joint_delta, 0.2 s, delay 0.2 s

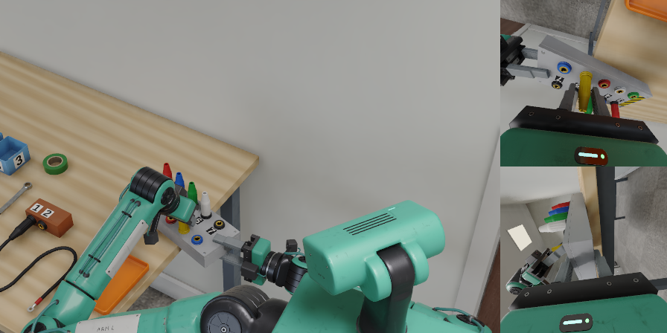R joints 52 -19 -89 66 -5 5 -33, 417 474 22, 1 100 -1, 0 -1 -100, 40. L joints -36 60 52 124 73 -84 6, 416 561 80, 49 -3 -87, 5 100 -1, 32. Torso joints 524. Camera -701 -144 1438, 66 32 -68, 43 -90 0

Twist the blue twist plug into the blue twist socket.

R495499505497496506495490 L536575535462562438521501
